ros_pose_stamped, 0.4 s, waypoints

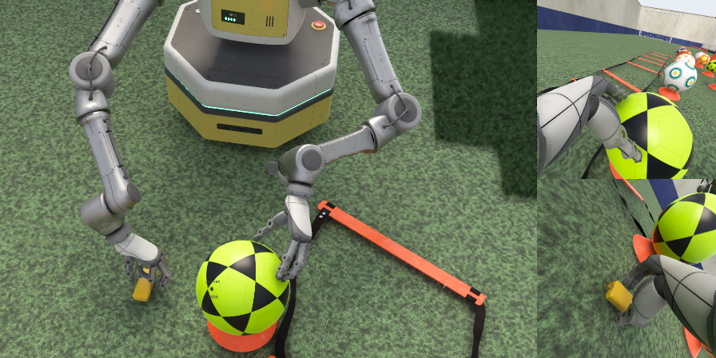R 780 -158 23, 32 -1 -95, 5 100 0, 57, tips 13 14 134, 26 87 135, 7 87 135, -11 44 71. L 793 156 239, 47 -54 -70, -79 -61 -6, 104, tips 9 10 133, 25 -112 135, 7 -115 135, -11 -108 131. Camera 1552 205 1405, -64 -5 -76, -14 99 5
right_pose: {position: {x: 0.7796, y: -0.1582, z: 0.0228}, orientation: {x: 0.026, y: 0.986, z: -0.002, w: 0.163}}
right_gripper: {position: 0.0570}
right_thumb: {thumb_x: 0.0126, thumb_y: 0.0141, thumb_z: 0.1340}
right_index: {index_x: 0.0255, index_y: 0.0872, index_z: 0.1352}
right_middle: {middle_x: 0.0066, middle_y: 0.0872, middle_z: 0.1354}
right_ring: {ring_x: -0.0113, ring_y: 0.0437, ring_z: 0.0709}
left_pose: {position: {x: 0.7932, y: 0.1561, z: 0.2389}, orientation: {x: 0.823, y: -0.417, z: 0.358, w: 0.144}}
left_gripper: {position: 0.1037}
left_thumb: {thumb_x: 0.0088, thumb_y: 0.0099, thumb_z: 0.1328}
left_index: {index_x: 0.0249, index_y: -0.1124, index_z: 0.1349}
left_middle: {middle_x: 0.0065, middle_y: -0.1147, middle_z: 0.1353}
left_ring: {ring_x: -0.0113, ring_y: -0.1083, ring_z: 0.1313}

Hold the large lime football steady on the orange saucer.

right_pose: {position: {x: 0.7796, y: -0.1581, z: 0.0230}, orientation: {x: 0.025, y: 0.986, z: -0.003, w: 0.164}}
right_gripper: {position: 0.0430}
right_thumb: {thumb_x: 0.0141, thumb_y: 0.0209, thumb_z: 0.1340}
right_index: {index_x: 0.0255, index_y: 0.0791, index_z: 0.1352}
right_middle: {middle_x: 0.0066, middle_y: 0.0790, middle_z: 0.1355}
right_ring: {ring_x: -0.0106, ring_y: 0.0438, ring_z: 0.0708}
left_pose: {position: {x: 0.7933, y: 0.1561, z: 0.2388}, orientation: {x: 0.823, y: -0.417, z: 0.358, w: 0.144}}
left_thumb: {thumb_x: 0.0088, thumb_y: 0.0100, thumb_z: 0.1331}
left_middle: {middle_x: 0.0065, middle_y: -0.1146, middle_z: 0.1353}
left_ring: {ring_x: -0.0113, ring_y: -0.1081, ring_z: 0.1313}
